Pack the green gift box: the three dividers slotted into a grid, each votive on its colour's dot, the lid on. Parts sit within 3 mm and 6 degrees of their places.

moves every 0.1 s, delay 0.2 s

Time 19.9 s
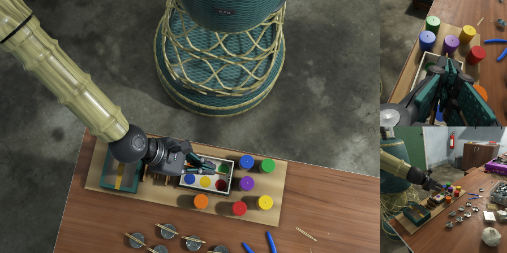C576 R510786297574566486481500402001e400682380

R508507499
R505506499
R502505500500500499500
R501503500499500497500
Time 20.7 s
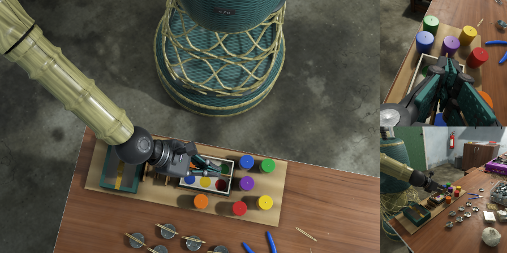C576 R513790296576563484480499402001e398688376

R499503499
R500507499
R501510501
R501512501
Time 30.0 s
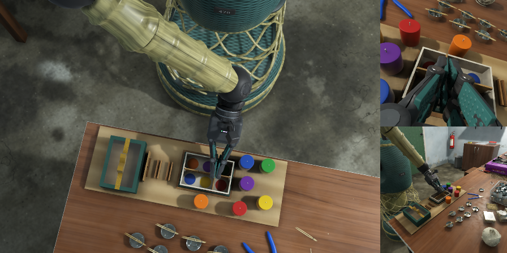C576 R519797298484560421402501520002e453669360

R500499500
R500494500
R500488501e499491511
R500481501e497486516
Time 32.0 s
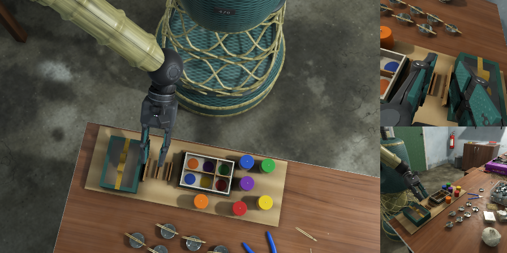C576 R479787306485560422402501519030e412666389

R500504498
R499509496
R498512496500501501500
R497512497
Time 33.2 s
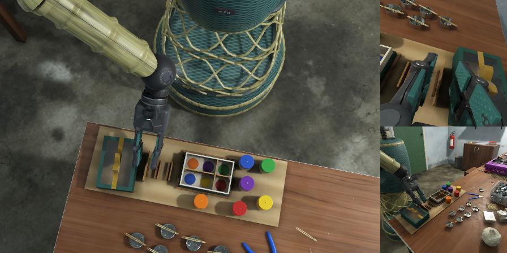C576 R473792305484560422402500520030e407671386

R500502500500500500486
R500504499e501502496
R501508499e502504492
R501510500e501507490
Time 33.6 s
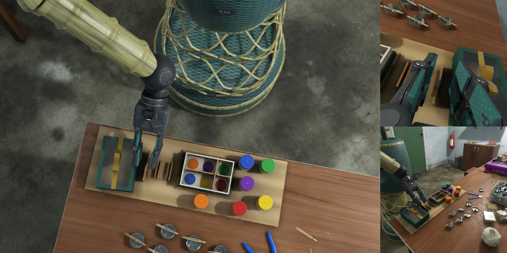C576 R473793305484560422402500520027e407671386

R500509500e499507492
R500506500e499504495
Re500502497
hold
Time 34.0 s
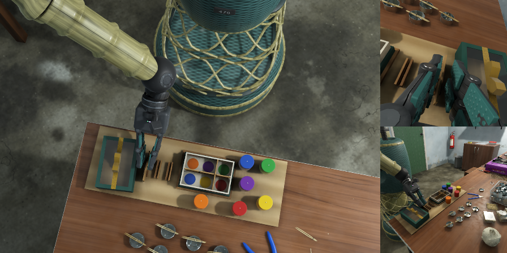C576 R473797305484560422402500520016e408674382

hold
R500500500500500500484
hold
hold
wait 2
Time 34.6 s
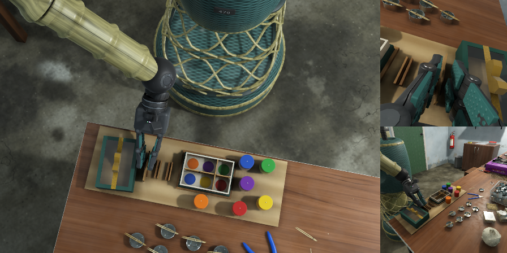C576 R473797305484560422402500520016e408674382

hold
hold
hold
hold
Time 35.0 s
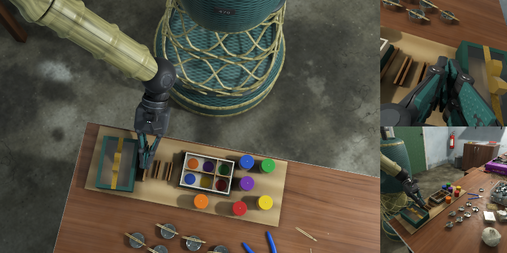C576 R473797305484560422402500520001e408674382

hold
R500493500
R501485500
R503477500e504483519
R508473499e510480519
R522479498e522481505
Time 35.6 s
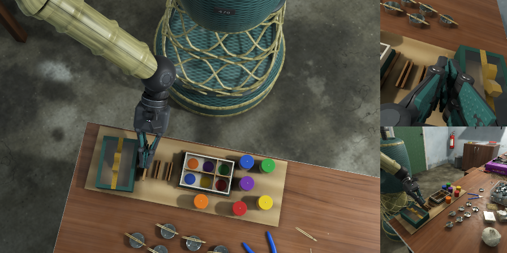C576 R473793305484560422402500520001e408672384

R535487497e534485489
R546495495e544489477
R552500496e548493472
R551502496e547496473
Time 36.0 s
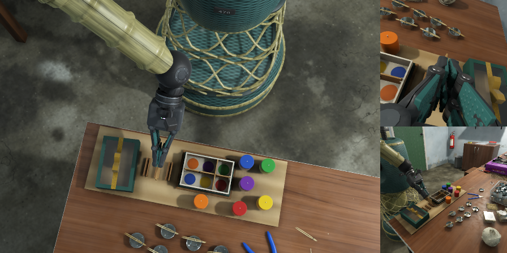C576 R485785304484560422402500520001e417664387

R544502496e541498478
R530502498
R516501499
R506500500
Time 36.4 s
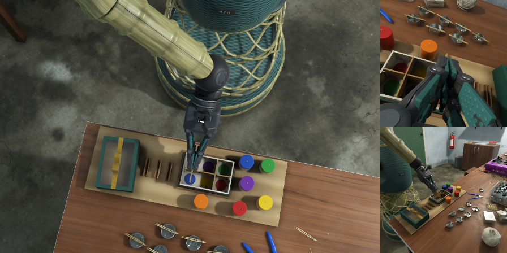C576 R506786302484560422402500520001e438662375

hold
hold
hold
R500502498
R500505497
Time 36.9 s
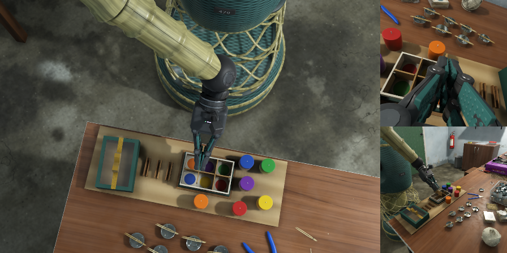C576 R508786302484560422402500520001e441662373

R500510497
R500514498
R500517499
R500517500
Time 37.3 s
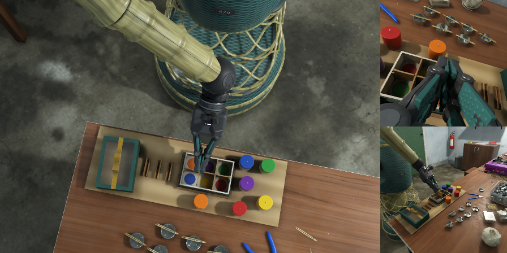C576 R508789301484560422402500520001e442664371

R500513500
R500509500
hold
hold
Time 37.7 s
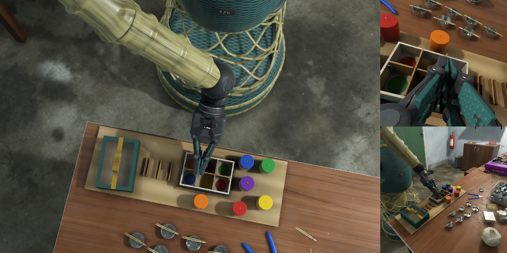C576 R508796301484560422402500520001e443668365

hold
R501501500500500500510
R501501500500500500507
hold
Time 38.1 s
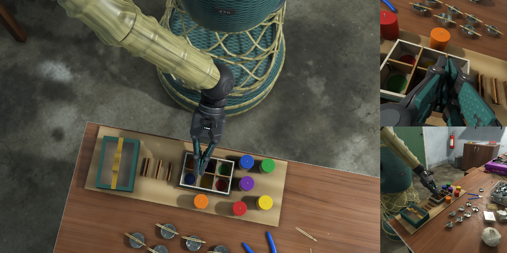C576 R508797301484560422402500520001e443669364

R500500500
R500498501
R500494500
R500489500
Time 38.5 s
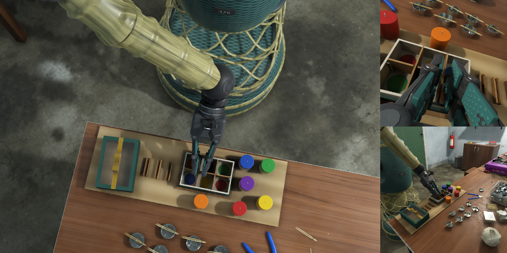C576 R508797301484560422402500520013e443669364

R500481500e497487517
R500476498500499499510e495484521
R500479491500496500500e488490517
R500487482501492500528e481499510
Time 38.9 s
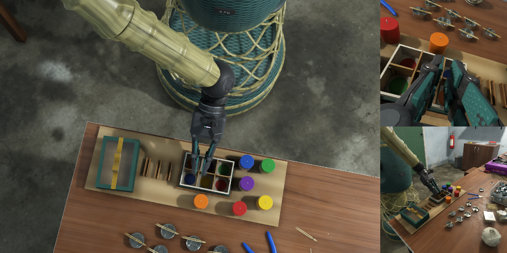C576 R508793301484560422402500520013e442666368

R500495472501487500500e475508504
R500499465501483500525e471513499
R500503464501483500500e473516496
R501504467501484499500e477516495
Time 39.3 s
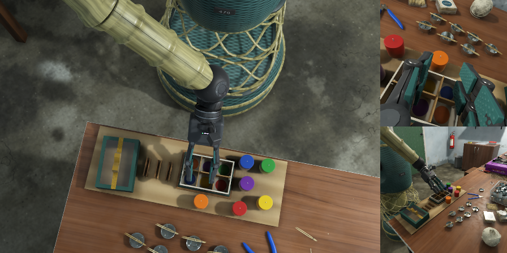C576 R508786295491561421401500511042e435665373

R501502478500489499500
R500500488500494500500
R500501496500497500500
hold
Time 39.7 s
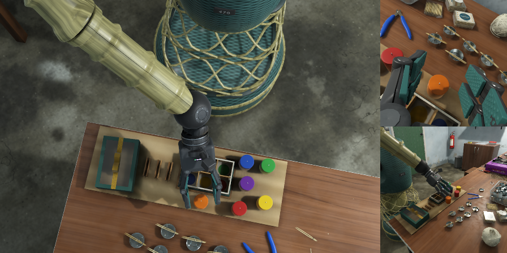C576 R508786279511562422401501486060e426670371

hold
hold
hold
hold
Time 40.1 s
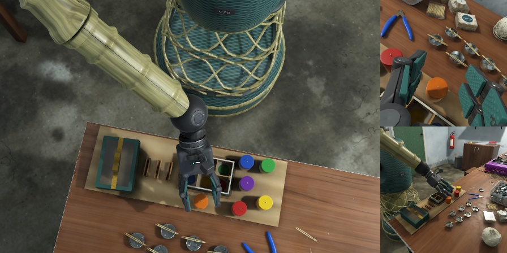C576 R508787278513562423401501484060e425671371

R501503498500500500489
R501506496
R501510496
R501513497
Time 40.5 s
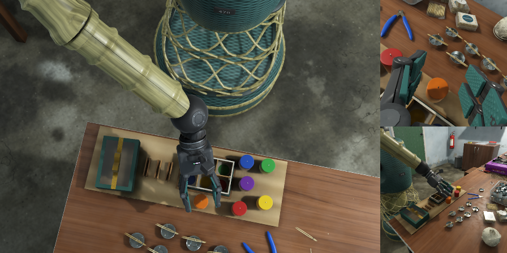C576 R508788278513562423401501484055e425672371

R501511499
R500507500
R500503501
hold
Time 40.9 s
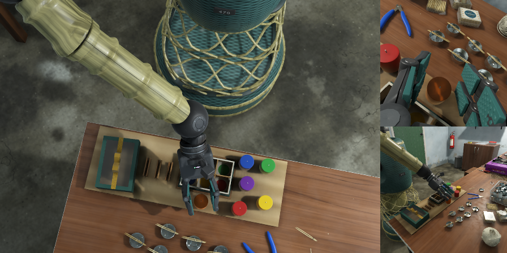C576 R509792277513562423401501484049e424676367

hold
R500500500500500501484
hold
hold
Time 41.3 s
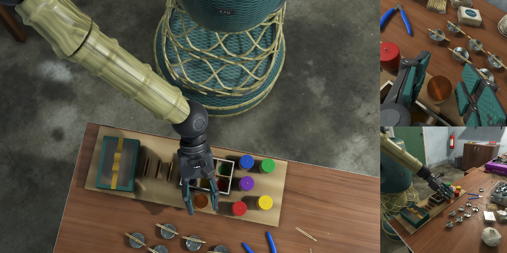C576 R509793277513562423401500484049e424676366

hold
hold
R501500500499500500496
hold
hold
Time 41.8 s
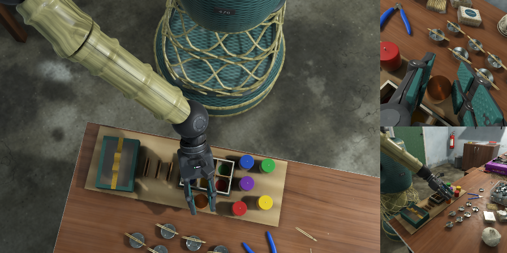C576 R508793277513562423401500484036e425676366

R500494500
R500486500
R500476501
R500471503500499500500e505477523
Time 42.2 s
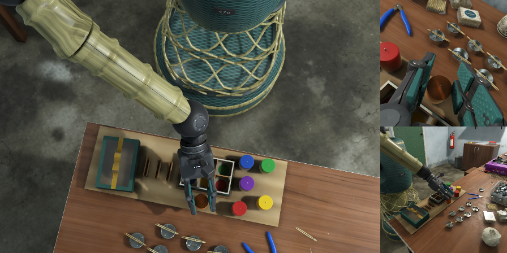C576 R509792277513562422401500484036e424676366

R499475512501496500500
R496482522500492500500
R493491532500488500500
R491499541500486500500
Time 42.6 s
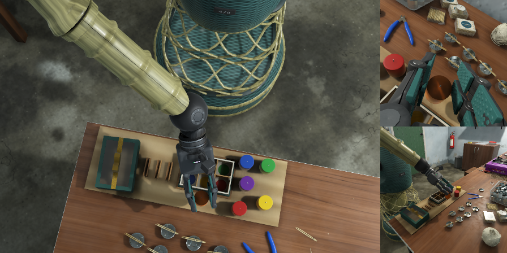C576 R508781279515562423402500481036e425667376

R493502541500486500500
R494502535500487500500
R496502524500491500500e479505517
R498502512500495500500e490502509
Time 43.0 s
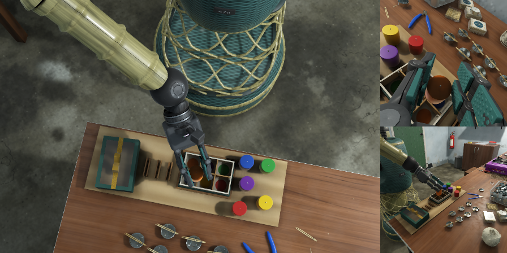C576 R505779295529561427407499463036e409669388

R501501505
R500500501
hold
hold
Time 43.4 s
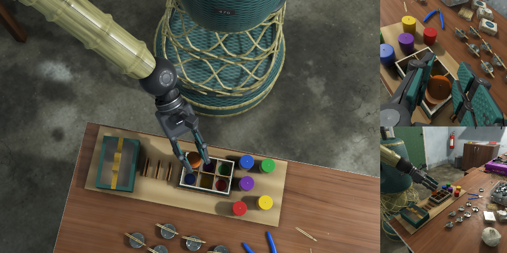C576 R504780302536562430411499454036e403671393

R501502500
R500504500
R500507500
R500511500
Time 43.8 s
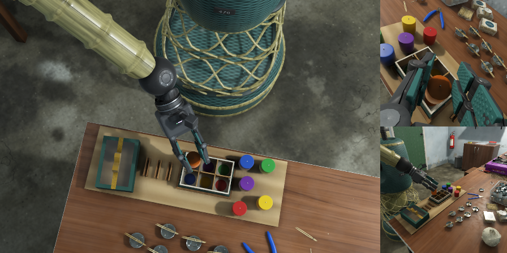C576 R504781302536562430411499454036e403671392

R500514500
R500516500
R500516501
R501515501
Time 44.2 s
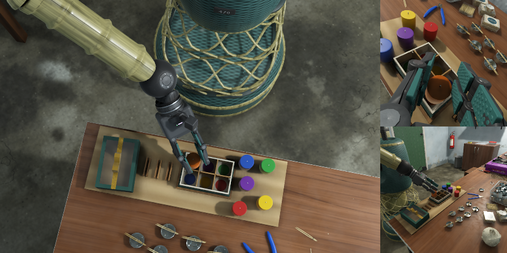C576 R504785302536562430411499454036e401675389

R500511500
R500507500
hold
hold
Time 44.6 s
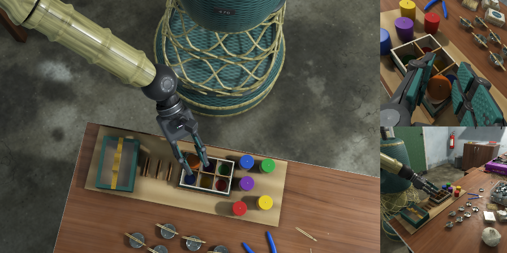C576 R504792302536562430411499454036e398681383

hold
R501501500501500500510
R501501500501500500507
R500500500500500500500
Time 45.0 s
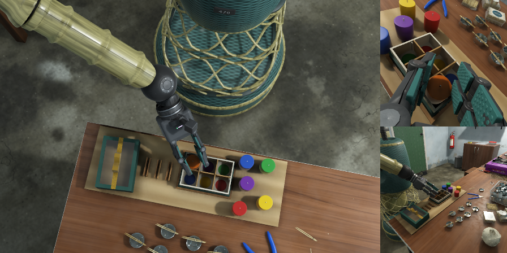C576 R504792302536562430411499454036e398682383

hold
R500498500
R501494500
R503489500
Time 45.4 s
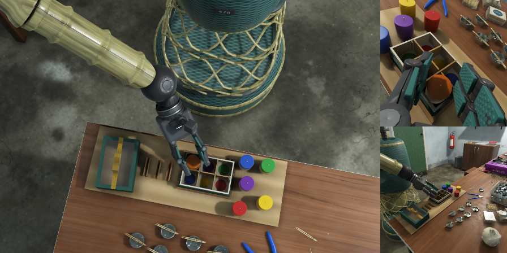C576 R503792302536562430411500454043e398682383

R506485500500499500500
R516486501500498500506
R530490501501498501500e529482491
R542495501501497501507e539483481
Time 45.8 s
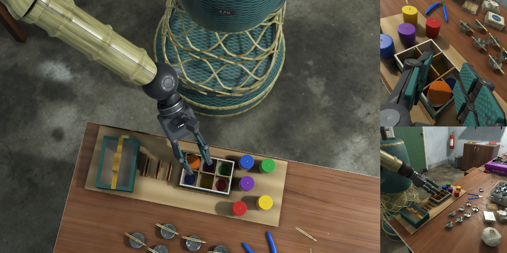C576 R505787302537562430412500453043e400678386

R550499501501495501500e541489474
R550502502501495500506e540494473
R547503502501496500500
R537502501501497500500
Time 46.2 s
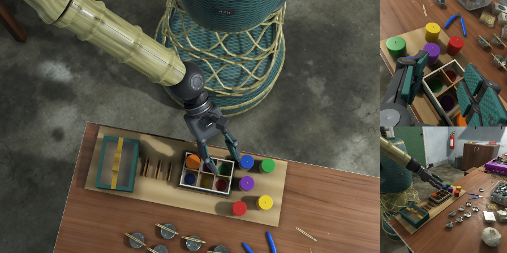C576 R525786303539564434414499448057e415671378

R522501501
R509501500500499499500
hold
R500500500500499500500
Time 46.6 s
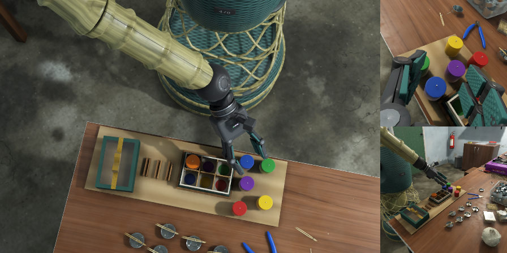C576 R538787303541564436416500446060e429670370

hold
hold
R501502499500500500489
R503506498
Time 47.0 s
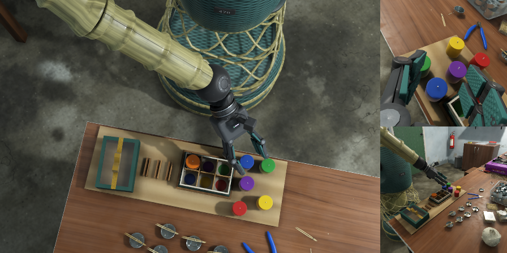C576 R538787303542564436417500445060e429670370

R503511498
R502514498
R501512499
R500507500
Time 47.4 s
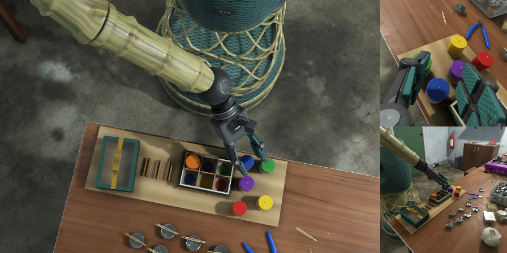C576 R539790303542564436417500445049e429673367

R500503500
hold
hold
R500500501500500500483
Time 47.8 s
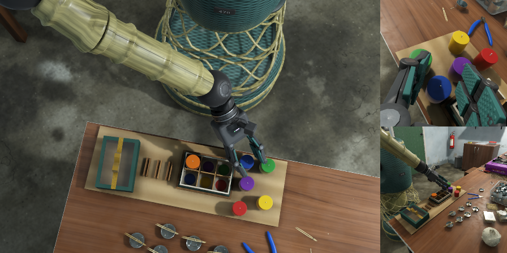C576 R539793302542564436417500445049e428676364

hold
hold
hold
hold
R500500500500500500496
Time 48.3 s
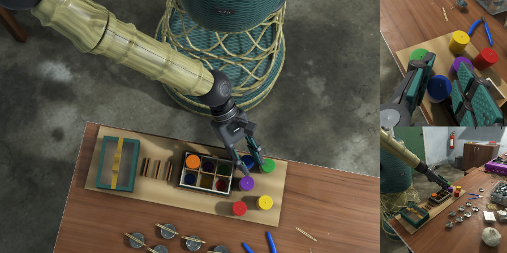C576 R539793302542564436417500445035e428676363

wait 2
R501493500
R500486500
R499476500
R497471499e506473528
R488474497500503500500
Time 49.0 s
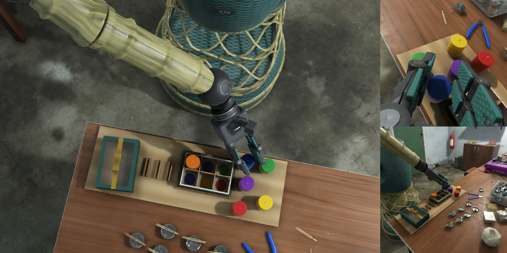C576 R539789302542564436417500445035e428674366

R478482494500506500500
R465492489500509500500
R456498487500511500500
R453501487500511500500e481500516
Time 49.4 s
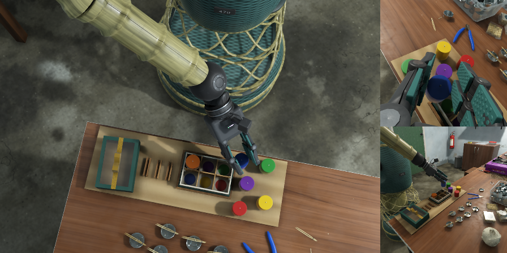C576 R532779300539564434413500450035e428664377

R453501487500511501500e484499515
R457502488500511501500e486500512
R463503489500510501500
R475502493500507501500
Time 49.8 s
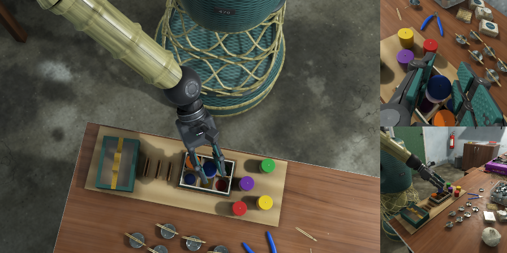C576 R511779295527564428406500465035e419664384

R487501497500504500500
R496500499
hold
hold
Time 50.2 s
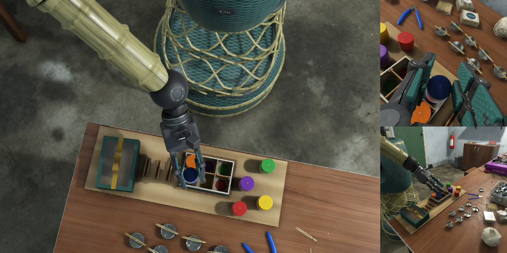C576 R502780292521564426404500473035e415665387

hold
R500502500
R500504500
R500507501
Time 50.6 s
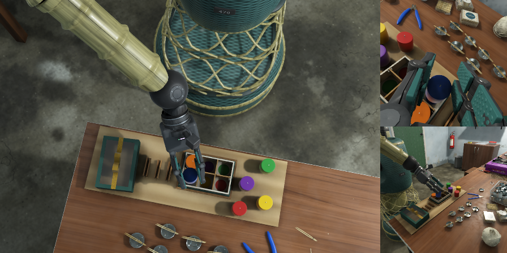C576 R501780292521564426404500473035e415665387

R500511501
R501514500
R500515500
R500515500
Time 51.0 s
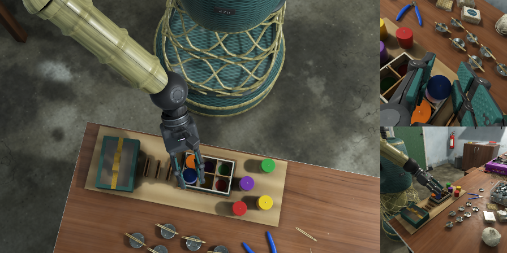C576 R501783292521564426404500473035e413668385

R500514500
R500511500
R500507501
hold
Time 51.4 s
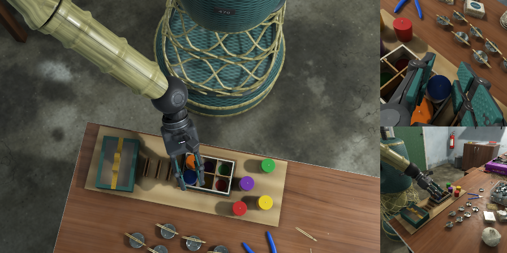C576 R501790292521564426404500473035e411674379

R501501500
hold
hold
R500501500500500500510
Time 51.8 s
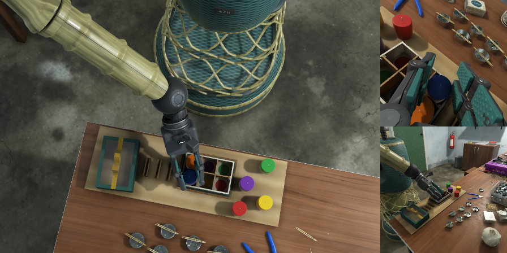C576 R501792292521564426404500473035e410675378

R500501500500500500508
hold
hold
R501497500
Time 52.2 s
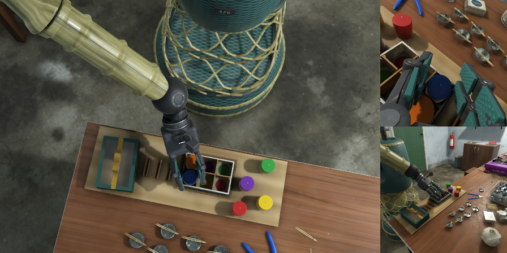C576 R501792292521564426404500473044e410676377

R501494500
R502489499
R505485496e512485508
R515486491499500500505e521486500
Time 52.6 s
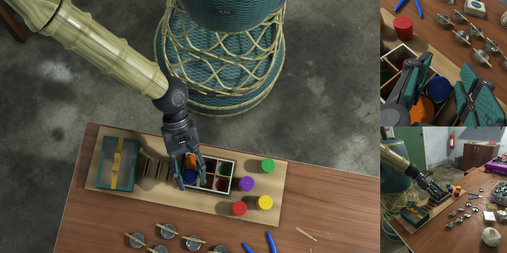C576 R502790292521564426404500473043e410675378

R529491484e528492486
R538496478499500500508e535498475
R544499474498500500500e539502470
R545501475498500499505e538506470
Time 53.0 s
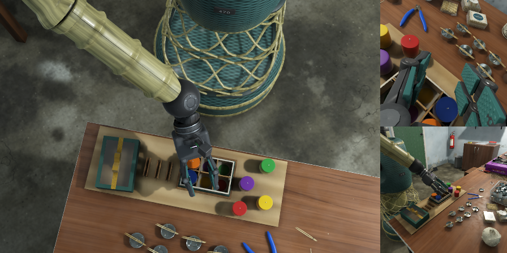C576 R511785287521563426404500473052e419670377

R542503476498500499500e536508472
R532502481
R520501489498500500500
R509500496
